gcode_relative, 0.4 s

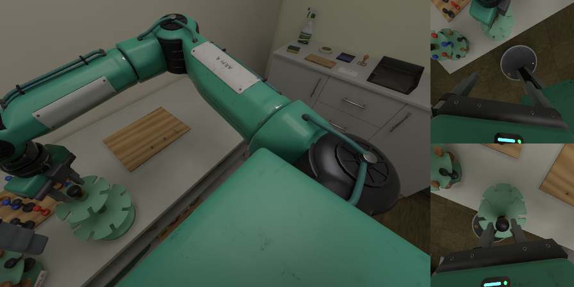R 506 66 256, 0 0 -100, 58 -81 0, 39. L 336 124 430, 0 0 -100, -61 -79 0, 110. Base. Camera 109 -53 682, 44 -45 -78, -71 -70 0

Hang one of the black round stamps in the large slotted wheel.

T1 G91 G1 X-0.3 Y-0.2 Z0.0 A0.1 B0.1 C0.4 S26.1
